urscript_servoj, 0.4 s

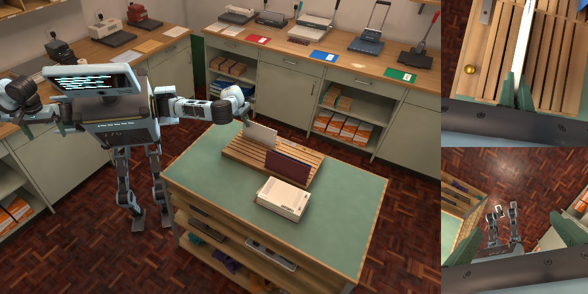R joints 164 41 -85 99 -49 115 -111, 382 -202 434, 0 0 -100, 0 -100 0, 110. L joints 141 42 85 122 -72 -88 -120, 72 684 125, 33 37 -87, 74 -67 0, 4. Torso joints 372. Base. Camera 1313 334 1166, -72 11 -69, 15 99 0
servoj([2.8537, 0.7080, -1.4865, 1.7201, -0.8493, 2.0109, -1.9351]) # right
rq_move(0) # right
servoj([2.4605, 0.7364, 1.4791, 2.1364, -1.2606, -1.5362, -2.0995]) # left
rq_move(246) # left
set_torso([0.372])
set_base([0.000, 0.000, 0.0000])

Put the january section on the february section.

servoj([2.4842, 0.6949, 1.2746, 2.1094, -1.3787, -1.6627, -2.0003]) # left
rq_move(255) # left
